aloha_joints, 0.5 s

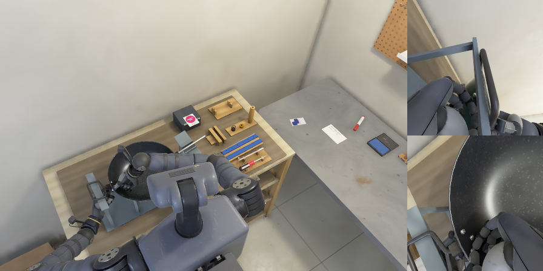R joints 52 15 -66 93 52 -72 133, 511 114 178, -10 86 -50, 48 -40 -78, 0, tips 17 36 107, 19 55 109, 6 43 74, -9 40 66, -21 39 59. L joints 45 48 -96 82 52 50 121, 513 118 176, 2 -92 38, -96 8 25, 0, tips 18 -37 107, 19 -54 108, 7 -44 66, -10 -42 58, -22 -41 53. Torso joints 774. Base. Camera -295 183 1478, 52 -34 -78, -52 -85 2
[0.788, 0.832, -1.675, 1.423, 0.914, 0.874, 2.117, 0.00, 0.018, -0.037, 0.107, 0.019, -0.054, 0.108, 0.007, -0.044, 0.066, -0.010, -0.042, 0.058, -0.022, -0.041, 0.053, 0.904, 0.256, -1.154, 1.622, 0.916, -1.261, 2.313, 0.00, 0.017, 0.036, 0.107, 0.019, 0.055, 0.109, 0.006, 0.043, 0.074, -0.009, 0.040, 0.066, -0.021, 0.039, 0.059, 0.774, 0.000, 0.000, 0.000]

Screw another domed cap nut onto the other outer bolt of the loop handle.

[0.789, 0.831, -1.675, 1.425, 0.915, 0.871, 2.115, 0.00, 0.018, -0.040, 0.105, 0.019, -0.051, 0.106, 0.007, -0.044, 0.066, -0.011, -0.042, 0.059, -0.021, -0.041, 0.053, 0.904, 0.254, -1.155, 1.621, 0.916, -1.261, 2.314, 0.00, 0.019, 0.041, 0.103, 0.020, 0.050, 0.105, 0.006, 0.043, 0.069, -0.010, 0.040, 0.061, -0.020, 0.040, 0.055, 0.774, 0.000, 0.000, 0.000]
